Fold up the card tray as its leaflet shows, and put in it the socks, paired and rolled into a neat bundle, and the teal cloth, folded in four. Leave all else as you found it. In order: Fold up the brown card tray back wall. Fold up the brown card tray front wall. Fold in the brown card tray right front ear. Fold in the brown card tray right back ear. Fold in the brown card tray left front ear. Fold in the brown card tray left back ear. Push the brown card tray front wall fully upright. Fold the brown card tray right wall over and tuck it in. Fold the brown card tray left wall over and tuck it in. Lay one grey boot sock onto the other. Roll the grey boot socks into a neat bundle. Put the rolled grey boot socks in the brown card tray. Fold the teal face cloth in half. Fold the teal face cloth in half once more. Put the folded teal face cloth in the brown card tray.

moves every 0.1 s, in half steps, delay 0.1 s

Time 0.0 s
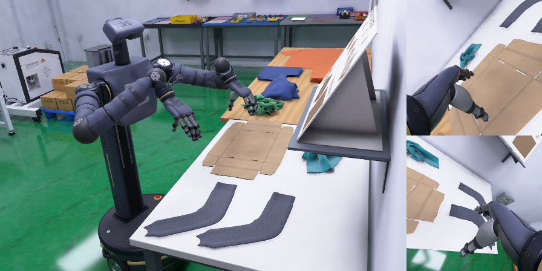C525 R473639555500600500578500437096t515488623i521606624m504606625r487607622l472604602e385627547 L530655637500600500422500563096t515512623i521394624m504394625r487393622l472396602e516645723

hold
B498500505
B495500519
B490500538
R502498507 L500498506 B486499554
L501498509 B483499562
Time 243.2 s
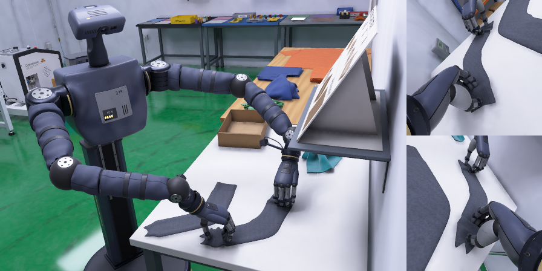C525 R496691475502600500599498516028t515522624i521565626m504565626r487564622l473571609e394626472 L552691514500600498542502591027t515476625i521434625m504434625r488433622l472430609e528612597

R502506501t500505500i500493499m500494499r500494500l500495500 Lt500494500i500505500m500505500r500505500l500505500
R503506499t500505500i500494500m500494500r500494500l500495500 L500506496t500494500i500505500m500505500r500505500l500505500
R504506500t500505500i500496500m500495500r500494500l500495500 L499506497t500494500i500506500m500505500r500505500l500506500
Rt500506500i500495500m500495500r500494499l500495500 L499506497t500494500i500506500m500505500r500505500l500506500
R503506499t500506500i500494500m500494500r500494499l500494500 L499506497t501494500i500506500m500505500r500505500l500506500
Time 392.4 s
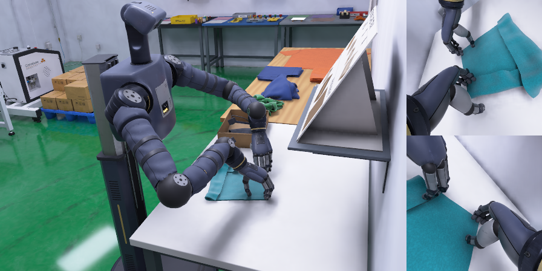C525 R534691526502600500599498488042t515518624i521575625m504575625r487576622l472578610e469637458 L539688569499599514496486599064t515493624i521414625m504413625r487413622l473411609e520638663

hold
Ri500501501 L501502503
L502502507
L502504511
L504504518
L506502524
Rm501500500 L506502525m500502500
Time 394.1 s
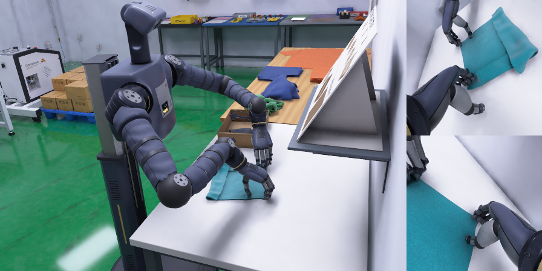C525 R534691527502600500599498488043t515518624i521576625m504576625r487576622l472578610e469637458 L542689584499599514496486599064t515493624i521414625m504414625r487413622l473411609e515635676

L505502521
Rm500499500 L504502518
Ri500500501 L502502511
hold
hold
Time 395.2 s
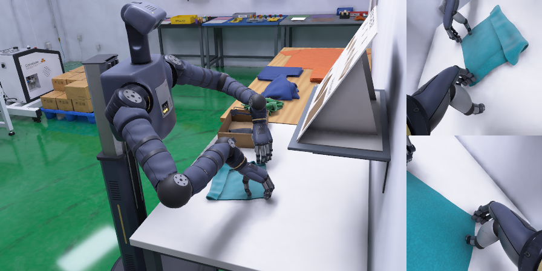C525 R534691527502600500599498488042t515518624i520575626m504575625r487576622l472578610e469637458 L543687591499599514496486599062t515493624i521415625m504415625r487413622l473411609e512632681

L503480510496490499500
Rt499500500i501500499 L502484507496488500500
L500486504497488501500i500499500
Rt499500501 L501490503498490499500
L502494501498492499500
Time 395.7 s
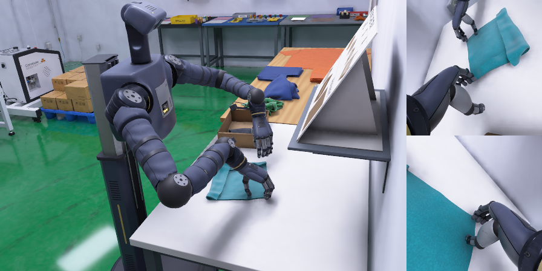C525 R534691527502600500599498488042t515518624i521575625m504575625r487576622l472578610e469637458 L544682594498599511487488599063t515493624i521414625m504414625r487413622l473411609e510630684

L500498500
hold
Ri500500501
hold
L501500498t500496500i500504500m500504501r500504500l500502500
Rt499499500 L497500490500502500500t500494500i500507500m500507501r500507500l500507500
L494500483501504503500t501490500i500505500m500502500
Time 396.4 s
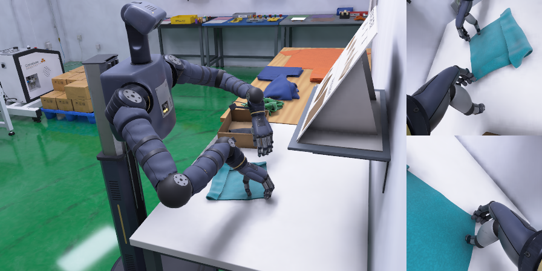C525 R534690527502600500599498488042t515519625i521575626m504575625r487576622l472578610e470637458 L544681594498599510484489598062t515492624i521415625m504415625r487414622l473412610e510630685

Rt499499499 L491500473502506505500t500498500m500503500r500502500l500500499
Ri500500499 L489500466504506508500t500496500i500505500m500505500r500505500l500503500e524504470
L487500465504508508500t500497500m500505500l500505500
L486502467504508506500t500495500i500503500m500501500
L488502468502508505500t501479496i500510498m500505498
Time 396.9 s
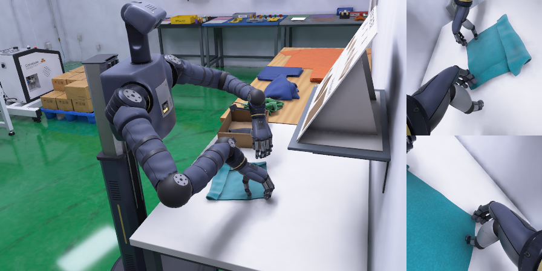C525 R534691527502600500599498488042t515518624i521575625m504575625r487576622l472578610e469637458 L541681587494599513490487599046t515484624i521423625m504423625r487423622l473420609e514631678

L490502469502508507500t500496500i500503500m500502500
L492506469t500505500i500499500
L494512470501502503500i500495501
Rt500500501i500500501 L494522475
L498528482
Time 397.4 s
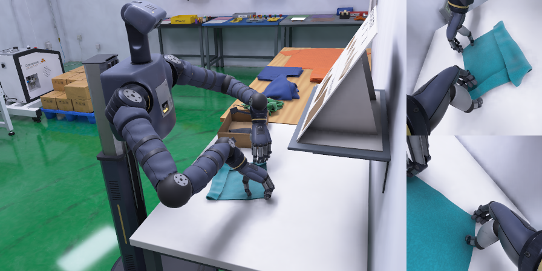C525 R534691527502600500599498488042t515518624i521575625m504575625r487576622l472578610e469637458 L538683579490598515496484599040t515480624i521426625m504425625r487424622l473422609e519634670

L500524494
L501520503
L502512507
L502504511
L503500516
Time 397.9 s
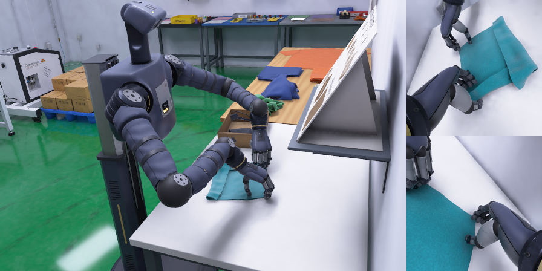C525 R534691527502600500599498488042t515518625i521575626m504575625r487576622l472578610e469637458 L538689578490598515496484599042t515482624i521425625m504425625r487424622l473422609e518636669

Ri500500499 L503502520
L502502524
L502500524
L504500523
L504500523
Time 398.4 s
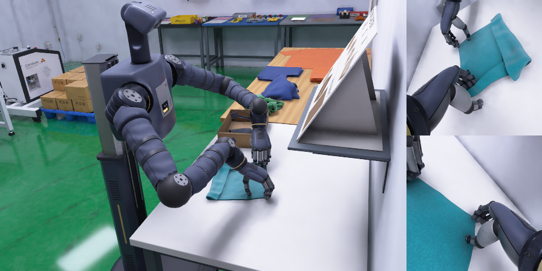C525 R534691527502600500599498488042t515518625i521575625m504575625r487576622l472578610e469637458 L538689583491598515496484599042t515482624i521425625m504425625r487424622l473422609e516635673

L504500523
Rt499500499 L504500523
L502500522
L502500524
Ri500500501 L502500522
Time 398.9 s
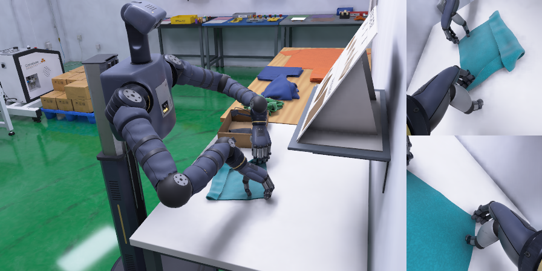C525 R534691527502600500599498488042t515518624i521575625m504575625r487576622l472578610e469637458 L539689589491598515496484599042t515482624i521425625m504425625r487424622l473422609e513634678

L504500523
L504500523
Rt500500501 L504500525
L503500520
L501500513
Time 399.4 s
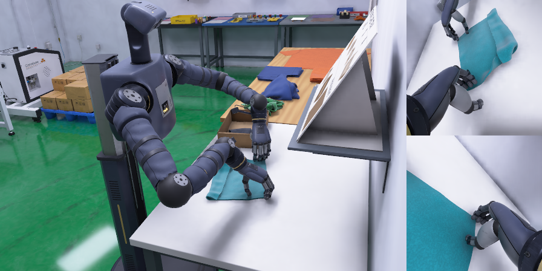C525 R534691527502600500599498488042t515518624i521575626m504575625r487576622l472578610e469637458 L540689595490598515496484599042t515482624i521425625m504425625r487424622l473422609e511632682

hold
hold
hold
Ri500501499 L501494498500494500500
L503486499499486497500
